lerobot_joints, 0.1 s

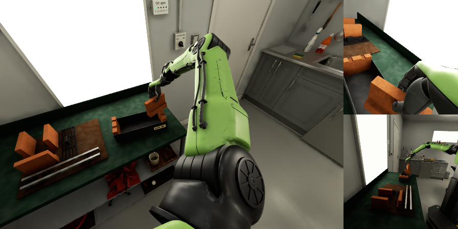R joints -51 113 65 32 127, 495 -575 236, -1 22 -98, 99 -13 -4, 19, tips 16 30 124, 21 65 126, 4 63 125, -13 61 122. Torso joints 818. Base. Head -60 45. Camera 91 -72 736, 35 -62 -70, -87 -49 0
{"j1.pos": -51.3, "j2.pos": 113.3, "j3.pos": 64.6, "j4.pos": 31.5, "j5.pos": 127.0, "grip.pos": 20, "thumb_x.pos": 16.3, "thumb_y.pos": 30.2, "thumb_z.pos": 123.9, "index_x.pos": 21.1, "index_y.pos": 65.4, "index_z.pos": 125.5, "middle_x.pos": 4.4, "middle_y.pos": 63.1, "middle_z.pos": 125.4, "ring_x.pos": -12.5, "ring_y.pos": 60.7, "ring_z.pos": 122.3, "t1.pos": 817.6, "forward.pos": 0.0, "left.pos": 0.0, "turn_left.pos": 0.0, "pan.pos": -60.4, "tilt.pos": 44.7}

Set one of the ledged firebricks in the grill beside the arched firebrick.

{"j1.pos": -52.3, "j2.pos": 115.0, "j3.pos": 65.6, "j4.pos": 25.0, "j5.pos": 134.7, "grip.pos": 4, "thumb_x.pos": 15.6, "thumb_y.pos": 59.5, "thumb_z.pos": 111.7, "index_x.pos": 20.7, "index_y.pos": 52.7, "index_z.pos": 121.5, "middle_x.pos": 4.8, "middle_y.pos": 52.9, "middle_z.pos": 121.2, "ring_x.pos": -11.9, "ring_y.pos": 55.0, "ring_z.pos": 120.3, "t1.pos": 817.7, "forward.pos": 0.0, "left.pos": 0.0, "turn_left.pos": 0.0, "pan.pos": -60.3, "tilt.pos": 44.7}
